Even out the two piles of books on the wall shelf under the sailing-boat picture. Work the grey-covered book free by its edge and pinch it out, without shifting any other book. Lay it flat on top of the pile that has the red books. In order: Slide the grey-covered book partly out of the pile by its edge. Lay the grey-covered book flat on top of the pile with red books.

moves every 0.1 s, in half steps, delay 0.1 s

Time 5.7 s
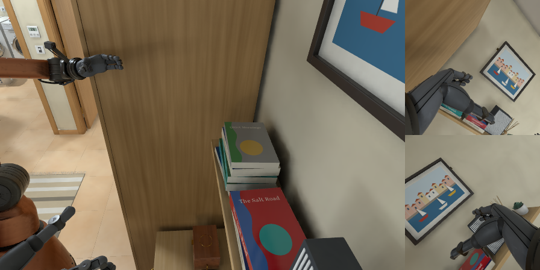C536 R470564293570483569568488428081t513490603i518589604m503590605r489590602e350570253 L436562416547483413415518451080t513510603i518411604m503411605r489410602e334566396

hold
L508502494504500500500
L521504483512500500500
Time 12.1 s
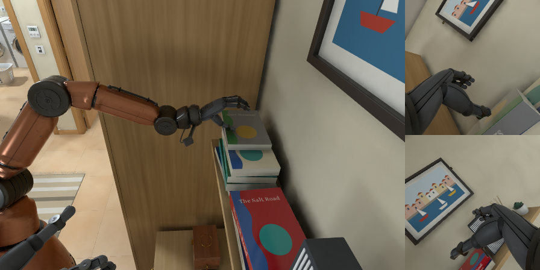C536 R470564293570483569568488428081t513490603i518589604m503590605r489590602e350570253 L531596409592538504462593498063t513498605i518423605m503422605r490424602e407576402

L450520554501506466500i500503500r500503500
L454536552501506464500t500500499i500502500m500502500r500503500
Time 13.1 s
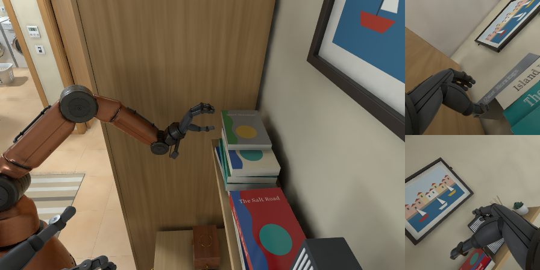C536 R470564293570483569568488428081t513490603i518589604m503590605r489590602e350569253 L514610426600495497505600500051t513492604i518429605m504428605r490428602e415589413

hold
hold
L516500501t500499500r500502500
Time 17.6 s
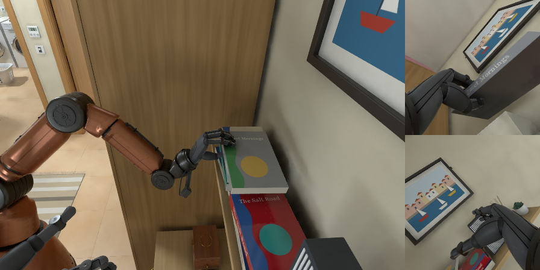C536 R470564293570483569568488428081t513490603i518589604m503590605r489590602e350569253 L525600375600495502505600500016t511480604i519452605m504450605r490449603e420584394

L488504392498496500500
L486504396
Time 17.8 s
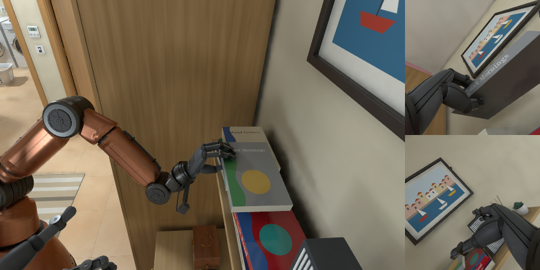C536 R470564293570483569568488428081t513490603i518589604m503590605r489590602e350570253 L524601363600495504505600500016t512480604i519452605m504450605r490449603e421584388

L489518412
L491532432500498498500
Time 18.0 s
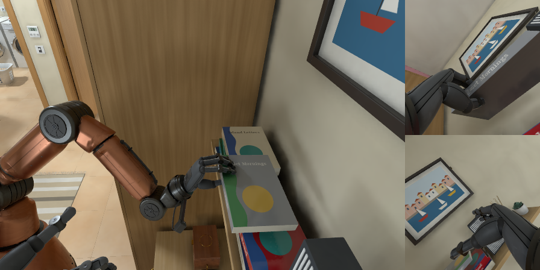C536 R470564292570483569568488428081t513490603i518589604m503590605r489590602e350570253 L522602352600495504505600500016t513480604i519452605m504450605r490450603e422585382

L494536454
L497532474
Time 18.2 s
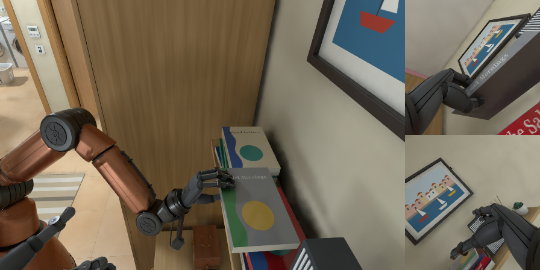C536 R470564293570483569568488428081t513490603i518589604m503590605r489590602e350570253 L521606345600495505505600501016t513480604i519452605m504450605r490450603e425587378

L498518488
L496506494
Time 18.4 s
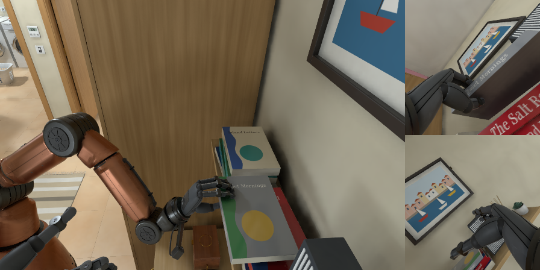C536 R471564293570483569568488428081t513490603i518589604m503590605r489590602e350570253 L521610343600495505505600501016t513480604i519452605m504450605r490450603e427590375

L496498498498500498500
hold
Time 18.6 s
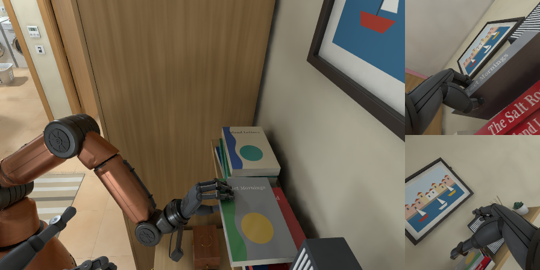C536 R470564293570483569568488428081t513490603i518589604m503590605r489590602e350570253 L521610343600495505505600501016t513480604i519452605m504450605r490450603e427590375

hold
hold
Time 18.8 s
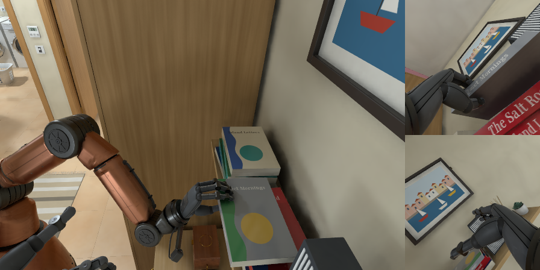C536 R470564293570483569568488428081t513490603i518589604m503590605r489590602e350570253 L521610343600495505505600500016t513480604i519452605m504450605r490450603e427590375

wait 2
L498496502
hold
